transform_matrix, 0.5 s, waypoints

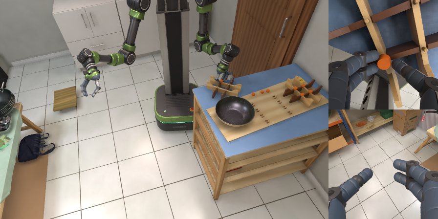R 645 -526 267, 79 -20 -57, -25 -97 0, 32, tips 0 -25 146, 12 24 147, -12 24 147. L 378 318 57, -3 4 -100, 55 -84 -6, 19, tips 0 22 145, 12 -15 146, -12 -15 146. Base. Camera 1598 -10 1206, -65 -6 -76, 1 100 -8
right matrix: 0.556 -0.246 0.794 0.645 -0.143 -0.969 -0.201 -0.526 0.819 -0.001 -0.574 0.267; gripper: 0.032; thumb: 0.000 -0.025 0.146; index: 0.012 0.024 0.147; middle: -0.012 0.024 0.147
left matrix: 0.837 0.546 -0.033 0.378 0.547 -0.836 0.045 0.318 -0.003 -0.055 -0.998 0.057; gripper: 0.019; thumb: 0.000 0.022 0.145; index: 0.012 -0.015 0.146; middle: -0.012 -0.015 0.146
base: 0.000 0.000 0.000

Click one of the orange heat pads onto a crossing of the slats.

right matrix: 0.557 -0.246 0.793 0.645 -0.142 -0.969 -0.201 -0.526 0.818 -0.001 -0.575 0.267
left gripper: 0.031; thumb: 0.000 0.025 0.146; index: 0.012 -0.024 0.146; middle: -0.012 -0.024 0.146
